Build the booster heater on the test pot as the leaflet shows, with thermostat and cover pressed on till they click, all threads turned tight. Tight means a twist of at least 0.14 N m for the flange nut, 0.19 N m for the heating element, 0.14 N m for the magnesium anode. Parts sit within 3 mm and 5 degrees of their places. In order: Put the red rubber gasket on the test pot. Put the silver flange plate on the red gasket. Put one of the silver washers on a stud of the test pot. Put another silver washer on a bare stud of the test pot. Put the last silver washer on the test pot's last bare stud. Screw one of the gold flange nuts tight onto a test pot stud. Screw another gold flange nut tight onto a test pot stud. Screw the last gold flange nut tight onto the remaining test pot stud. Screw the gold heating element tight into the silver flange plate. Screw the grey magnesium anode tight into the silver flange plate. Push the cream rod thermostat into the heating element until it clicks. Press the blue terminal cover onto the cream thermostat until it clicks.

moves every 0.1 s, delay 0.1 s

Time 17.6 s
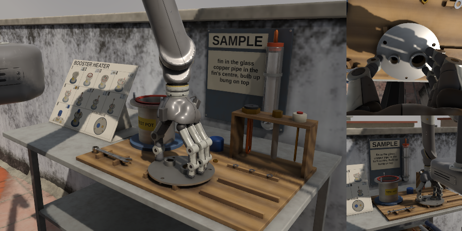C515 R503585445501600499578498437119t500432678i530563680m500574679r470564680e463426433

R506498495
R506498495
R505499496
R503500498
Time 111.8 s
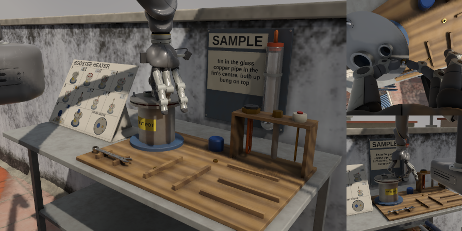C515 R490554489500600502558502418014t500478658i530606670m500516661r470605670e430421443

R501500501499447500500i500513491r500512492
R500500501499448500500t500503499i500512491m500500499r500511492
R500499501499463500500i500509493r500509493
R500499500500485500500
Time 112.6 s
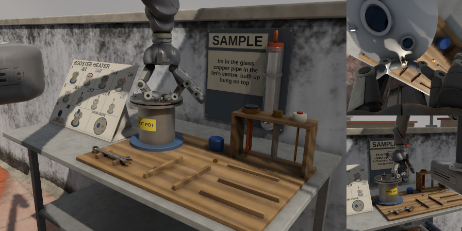C515 R490554490499600500600501490011t500481658i530624657m500516660r470624657e438419439

hold
R500500501t500505500m500495500
R500500501500501500500t500504497i500498501m500492495r500499501
R500501500500503500500t500513491i500494505m500479486r500494505
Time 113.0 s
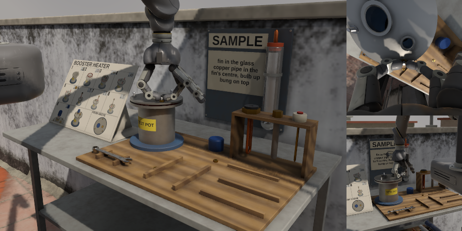C515 R490554490499600500599501490006t500484659i530624658m500514661r470624657e437419439

R500501500500505500500t500520485i500493506m500469475r500493506
R500500500500513500500t500521484i500492506m500467474r500492506
R500500500500523500500t500522484i500492506m500465473r500492506
R500500500501529500500i500492506r500492506
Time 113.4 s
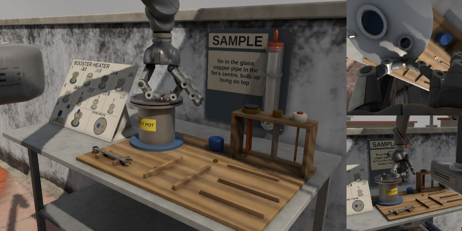C515 R490554490499600500595501470006t500484658i530615665m500514660r470615664e436419440

R500500499501531500500i500492505r500492505
R500501499500522500500i500492505r500492505
R500501500t500523483i500492505r500492505
R500501500500502499500i500492505r500492505
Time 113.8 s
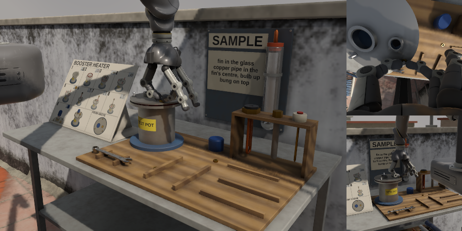C515 R490554490499600501582501442006t500484659i530605671m500513661r470606671e433420441

Ri500492504r500492504
Rr500493503
hold
R500501499500511501500i500497501r500497502
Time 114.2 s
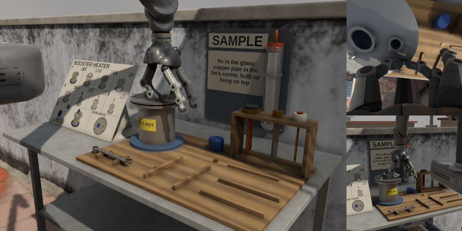C515 R490554490500600502582501442006t500484659i530597675m500513661r470597675e432420441

R500501499500525501500
R500501499501533500500e484507508
R499501499501535500500
R500501500501525500500
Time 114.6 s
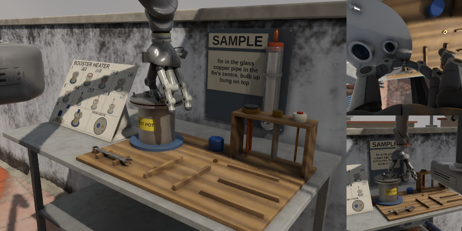C515 R489554489500600503550503413006t500484659i530595676m500514661r470595677e427422444

R501501500
R501501500500502500500
hold
R500500500
hold
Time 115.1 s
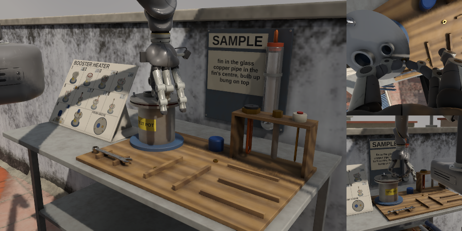C515 R489554489500600503542503409006t500484659i530595676m500514661r470595677e426423444

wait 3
Rt500513492m500480488
Rt500501500m500499500
Rt500498500m500501500
Rt500497500m500503500
Rt500495500m500504500
Rt500493500i500509496m500507500r500508496
